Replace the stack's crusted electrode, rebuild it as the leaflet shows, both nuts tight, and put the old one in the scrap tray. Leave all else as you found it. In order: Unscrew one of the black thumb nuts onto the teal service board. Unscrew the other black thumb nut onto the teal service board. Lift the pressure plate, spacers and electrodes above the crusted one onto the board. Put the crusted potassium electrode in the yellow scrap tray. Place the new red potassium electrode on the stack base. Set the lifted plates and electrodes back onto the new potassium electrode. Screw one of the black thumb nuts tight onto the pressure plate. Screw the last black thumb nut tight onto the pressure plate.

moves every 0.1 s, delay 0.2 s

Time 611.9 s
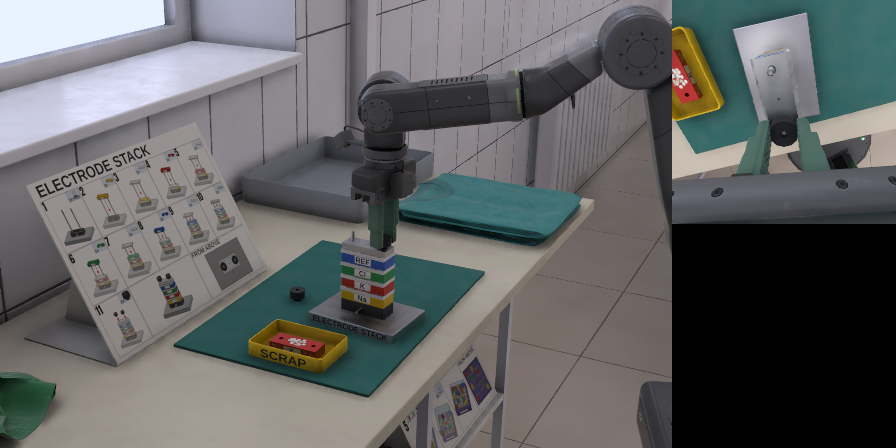C521 R516648621500600500565500576025e600563591

R501499500500505500504
hold
hold
hold
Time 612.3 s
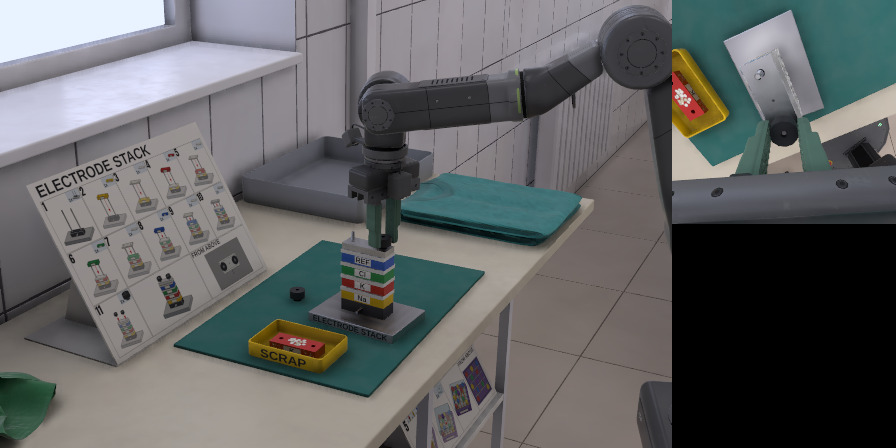C521 R516648621500600500576500565026e600563591

hold
R501499500500501500515
hold
hold
hold
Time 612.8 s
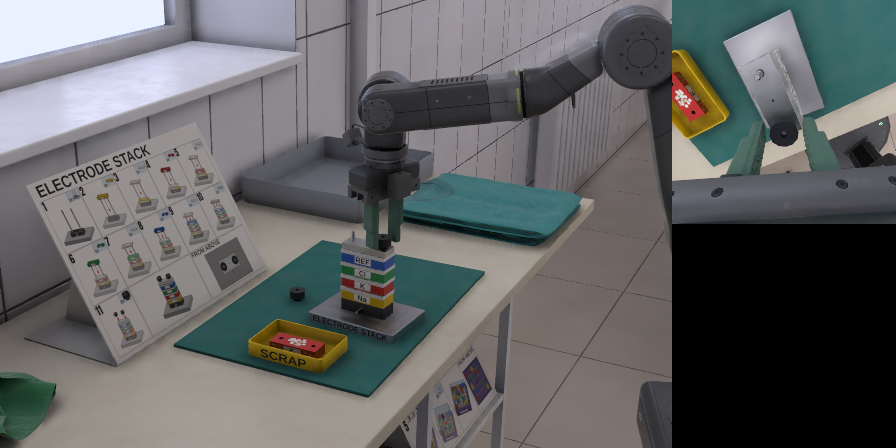C521 R516648621500600500577500564036e600563591

R501493499
R501482499
R495476504500491500500
R485476511500474500500
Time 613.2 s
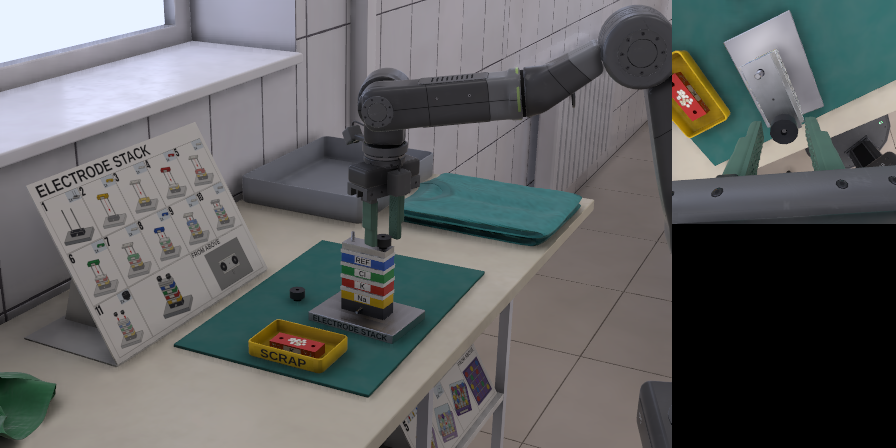C521 R516645621500600500577500564041e600563591

R475484517500461500500
R471492519500454500500
R469498520500451500500
R469500521500451500500
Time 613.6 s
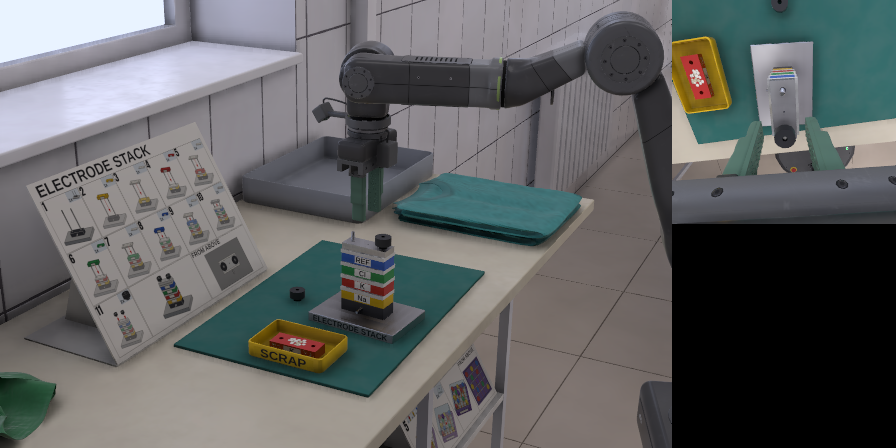C521 R508637626500600500543500590041e596566593

R469500521500451501500
R469500520500450501500
R470507520501451500500
R471519520501453500500
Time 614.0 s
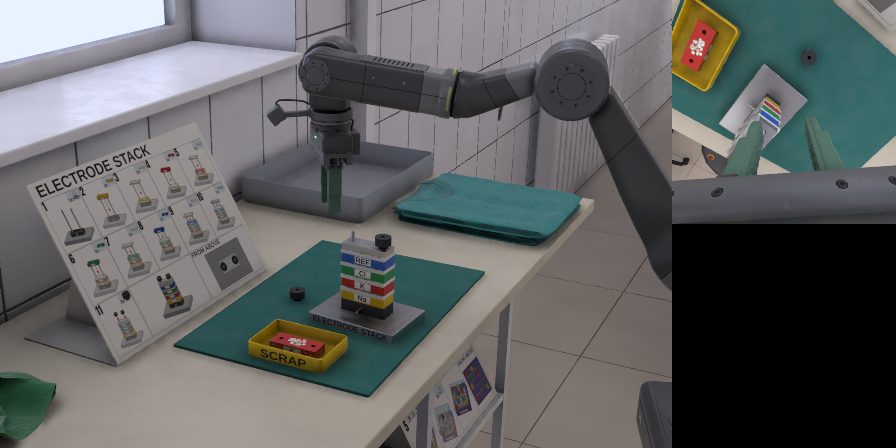C521 R494637635500600499469501595041e581576598

R477533516500462501500
R486544509500477501500
R494548503501489501500
R499549500
